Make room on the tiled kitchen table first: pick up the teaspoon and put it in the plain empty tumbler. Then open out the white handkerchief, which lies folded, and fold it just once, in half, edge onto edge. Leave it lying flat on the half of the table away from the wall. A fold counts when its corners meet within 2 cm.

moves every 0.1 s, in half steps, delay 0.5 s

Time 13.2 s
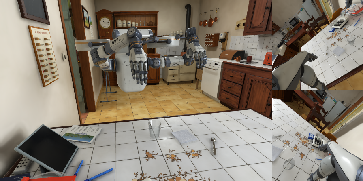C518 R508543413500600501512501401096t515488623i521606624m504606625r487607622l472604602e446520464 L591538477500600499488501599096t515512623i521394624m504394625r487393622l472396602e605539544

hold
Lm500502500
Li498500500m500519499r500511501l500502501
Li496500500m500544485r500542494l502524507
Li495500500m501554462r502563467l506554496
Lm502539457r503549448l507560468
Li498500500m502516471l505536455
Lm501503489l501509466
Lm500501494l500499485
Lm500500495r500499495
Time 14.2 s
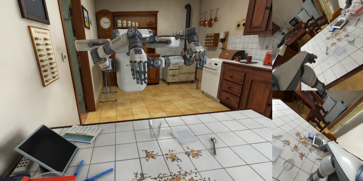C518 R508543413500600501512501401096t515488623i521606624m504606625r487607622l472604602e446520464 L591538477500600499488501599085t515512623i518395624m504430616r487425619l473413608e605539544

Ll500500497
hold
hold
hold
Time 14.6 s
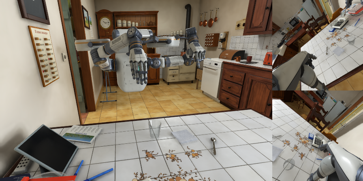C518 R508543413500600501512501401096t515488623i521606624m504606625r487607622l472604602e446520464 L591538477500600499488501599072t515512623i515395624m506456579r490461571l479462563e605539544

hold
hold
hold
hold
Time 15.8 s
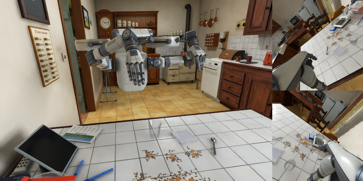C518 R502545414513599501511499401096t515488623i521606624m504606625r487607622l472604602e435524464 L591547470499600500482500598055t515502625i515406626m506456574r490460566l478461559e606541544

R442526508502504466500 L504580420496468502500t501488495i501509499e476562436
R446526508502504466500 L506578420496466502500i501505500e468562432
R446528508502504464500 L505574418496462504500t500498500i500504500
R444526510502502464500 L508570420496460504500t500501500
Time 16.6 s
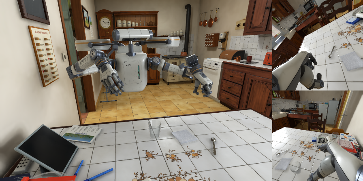C518 R480555418563578500504497400096t515488623i521606624m504606625r487607622l472604602e398546480 L592582437495600494445502583017t517476607i517431608m506456574r490460566l478461559e598567518

R448528508502502464500 L510566424496462504500t500499499i500502499m499500500r499500500l501500500
R450526508502504466500 L510566430496464504500t501495499i501504499m500500498r500500498l500499499
R458522506502502472500 L508558448496472502500t500500501i499497501m500500501r500500501l500500501
R466516504500502478500 L506548468498482500500
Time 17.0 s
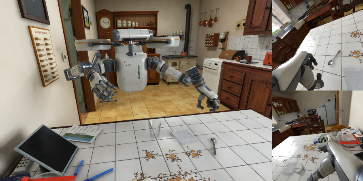C518 R469560420581558499500498400096t515488623i521606624m504606625r487607622l472604602e387550496 L593595419494599490423502564015t517475607i517433608m506456574r490460566l478461559e587573503

R472514506500502480500e498518518 L506544478498486502500m500500502
R476514506500500480500e500534518 L504540484498490502500i500499500
R478516506502500482500e504548518 L500536494
R476514504502502484500e506552518 L500530500
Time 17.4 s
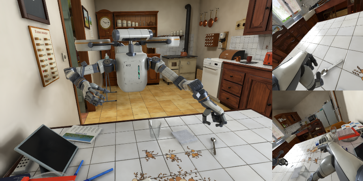C518 R458565421593536497497499400096t515488623i521606624m504606625r487607622l472604602e382550507 L594608404494599486410500543010t517471606i518437607m506457572r490460565l479461559e574572489

R482510504500502488500e506540516 L502524502
R490504500e504518506
Re502506500
hold
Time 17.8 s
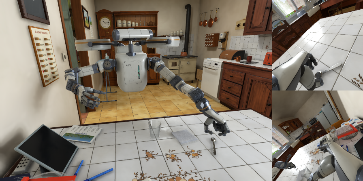C518 R453567422597523496496500400096t515488623i521606624m504606625r487607622l472604602e382556511 L595616400494599485407500537012t517473606i517434608m506457574r490460566l479461560e568570485

hold
L500520498502502498500
L500540496504506498500
L500540496
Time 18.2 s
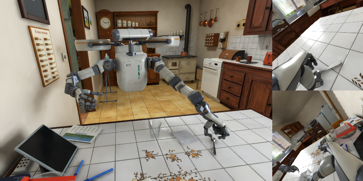C518 R450569422598518495495500400096t515488623i521606624m504606625r487607622l472604602e383562513 L595619400494599485407500537012t517473606i517434608m506457574r490460566l479461560e568571485

L500528498
L500522500
L500520500
L500516502
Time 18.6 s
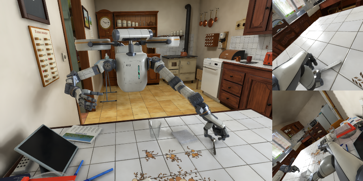C518 R450568422598518495495500400096t515488623i521606624m504606625r487607622l472604602e383562513 L595623399494599487408500539013t517473606i517434608m506457574r490460566l479461560e566571484

Lt501500501
hold
Lt502501502
Lt501496502i500504501
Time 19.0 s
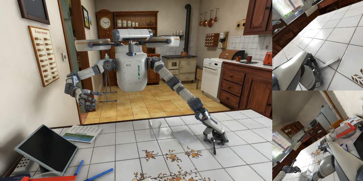C518 R450568423598518495495500400096t515488623i521606624m504606625r487607622l472604602e383561513 L595627399495599486408500539012t516472605i518434607m506457574r490460566l479461560e563570482

L502508502
L502502502t501496501i500504500
L500502504i501505500
Lt500498500i500505500
Lt500498500i501505500
Lt500498500i501505500
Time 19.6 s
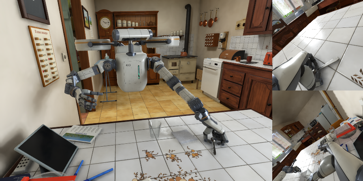C518 R450568423598518495495500400096t515488623i521606624m504606625r487607622l472604602e383562513 L595627399494599486408500539008t517470606i518436608m506457574r490460566l479461560e563570482

Lt500497500i501505500
L502502502502500500500t500497500i500502500
L504502510508500498500t500500499i500501499m500500499l500500499
L508502518514500494500t500498498i500503498m500500497r500500497l500500497
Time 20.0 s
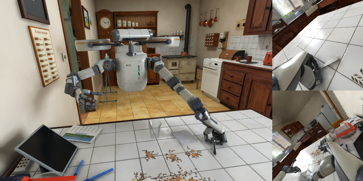C518 R450568423598518495495500400096t515488623i521606624m504606625r487607622l472604602e383562513 L595627399495599487408500539002t518466606i518442608m506457574r490460566l479461560e564570483

L510500522518500492500l501500497
L510500522516500494500t500496499i500504499m500500497r500500497
L506500514510500496500m500500497r500500497l501499498
Lt500497499m500500497l500500498
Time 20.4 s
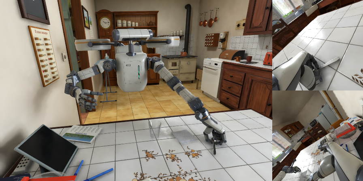C518 R450568422598518495495500400096t515488623i521606624m504606625r487607622l472604602e383562513 L595627400495599489408500539000t518465606i519444608m506457574r490460566l479461560e563570483

Lm500500497r500500497l500500498
Li500502499m500500497r500499498l500499498
Lt500498499l500499499
L500498500m500499500
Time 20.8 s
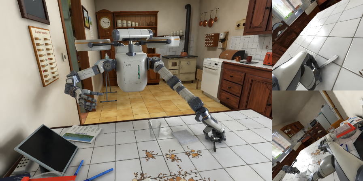C518 R450568423598518495495500400096t515488623i521606624m504606625r487607622l472604602e383562513 L597627404500600499408500539000t518465606i519445608m506456570r490460562l479461556e563569482

L500492500m500500501l500500501
L500484500
L500478500
L500474500
L500468498
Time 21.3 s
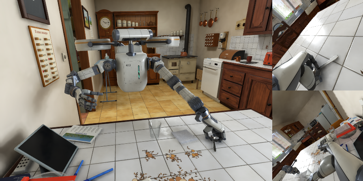C518 R450569422598518495495500400096t515488623i521606624m504606625r487607622l472604602e383562513 L597627405500600500408500539000t518465606i519445608m506456566r490459559l479460554e563569482

L500456498
L500448500t500497499i500503498m500500501r500500501
L500446500
L498444500
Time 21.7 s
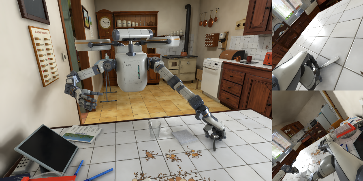C518 R450569422598518495495500400096t515488623i521606624m504606625r487607622l472604602e383562513 L597624405500600500408500539000t517465606i519445608m506456567r490459560l478460554e565569483

L492438500502502498500
L484432500506506494500
L468428502512514488500i501504498m500500499r500499500e502472490
L450424504518520484500r500499499
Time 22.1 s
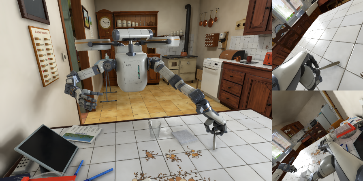C518 R450569422598518495495500400096t515488623i521606624m504606625r487607622l472604602e383562513 L597614405500600500408500539000t517465606i519445608m506457568r490459560l478460555e568567483

L442424506520524480500t501496498m500499499l501500499
L440430504520526480500
L436438504522526480500t501495498m500499499r499500499
L434444506522524480500m500500498r499499498l500499499
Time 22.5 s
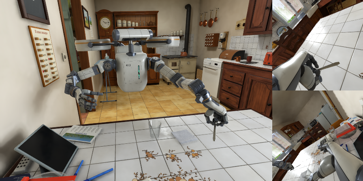C518 R450569422598518495495500400096t515488623i521606624m504606625r487607622l472604602e383562513 L595600405503600503409502542000t517465606i519445608m506457568r490459560l478460555e569563482

L430456508520524482500
L424468508520524482500l500500499
L418484509520524480500
L414492511520526480500
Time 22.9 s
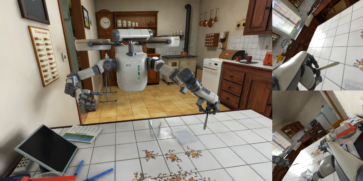C518 R450569422598518495495500400096t515488623i521606624m504606625r487607622l472604602e383562513 L583584407520597515420507559000t518466607i519445608m506456567r490458559l479460554e565557478

L412500513520526480500
L410504513522524480500e450492488
L408504511522524480500e458466490
L412504513520524482500e460452488
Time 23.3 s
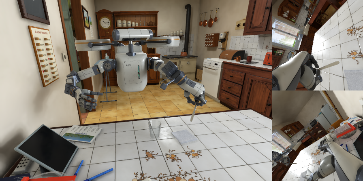C518 R450568422598518495495500400096t515488623i521606624m504606625r487607622l472604602e383562513 L568575409538590524433508574000t518465607i519445608m506456565r490458558l478459553e557554475

L414504515520524482500e448462490
L412504513520524482500e438472496
L424504510516520484500e440474498
L444502508512516488500e454480500
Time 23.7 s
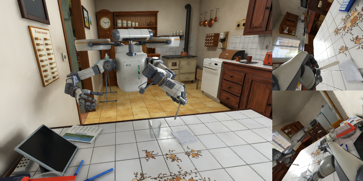C518 R450569422598518495495500400096t515488623i521606624m504606625r487607622l472604602e383562513 L549575412556578528450505587000t518465607i519445608m506456565r490458558l478459553e547552473

L470500504506508494500
hold
hold
hold
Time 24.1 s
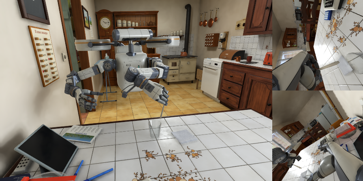C518 R450569422598518495495500400096t515488623i521606624m504606625r487607622l472604602e383562513 L530575415572564527467498594000t518465607i519445608m506456565r490458558l478459553e535544472

L500516500502504496500
L500534500504508490500
L498548500506510486500
L496554500506510484500
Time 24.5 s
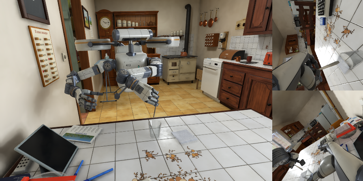C518 R450569422598518495495500400096t515488623i521606624m504606625r487607622l472604602e383562513 L525575415576560525472495596000t518465607i519445608m506456565r490458558l478459553e532543472

L494558502506508486500
L492560504504508488500
L492556504504508490500
L494550504502506492500t500496498i500502499m500500501r500500501
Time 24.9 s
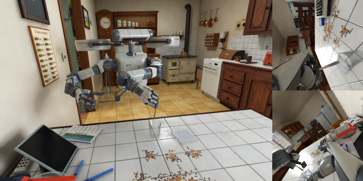C518 R450569422598518495495500400096t515488623i521606624m504606625r487607622l472604602e383562513 L525580415580556524475494597000t518465607i519445608m506456565r490458558l478459553e531547472

L498540502m500500502r500501501l501500501
L498528500r500501502
L500520500500500500500m500500502l501500502
L500516500
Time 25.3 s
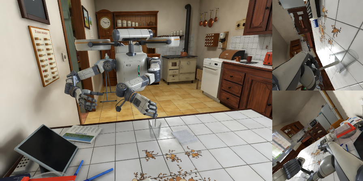C518 R450569422598518495495500400096t515488623i521606624m504606625r487607622l472604602e383562513 L524592416586546520481493598000t518465607i519445608m506456565r490458558l478459553e527555473

hold
hold
hold
Lt500498499i500502499
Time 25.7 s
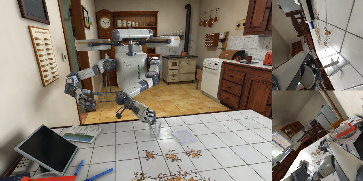C518 R450569422598518495495500400096t515488623i521606624m504606625r487607622l472604602e383562513 L523600416588544519482493598000t518465607i519445608m506456567r490458559l479459554e525559475

Lt501500500i500501500
Lt500502500i500498500
Lt500505500i500495500
Lt499510500i499488500m500500502r500500501l500501501
Lt499512500i498485499m500501503r500501503l500500502
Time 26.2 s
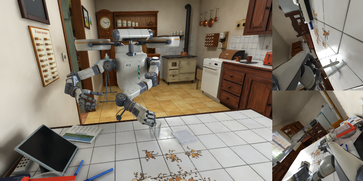C518 R450569422598518495495500400096t515488623i521606624m504606625r487607622l472604602e383562513 L523602416588543519482493598000t518465607i519445608m506456568r490458560l479459555e524560475

Lm500500505r500502503l500500502
Lm500500504r500501503l500500502
Lm500500503l500500502
Lr500500502
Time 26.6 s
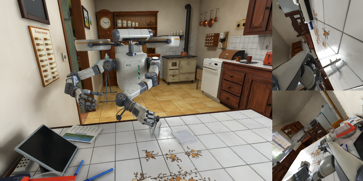C518 R450569422598518495495500400096t515488623i521606624m504606625r487607622l472604602e383562513 L523602416588544519482493598005t518469607i519441608m506456568r490459560l479459555e524560475

Lr500500502l500500501
hold
Ll501501501
hold
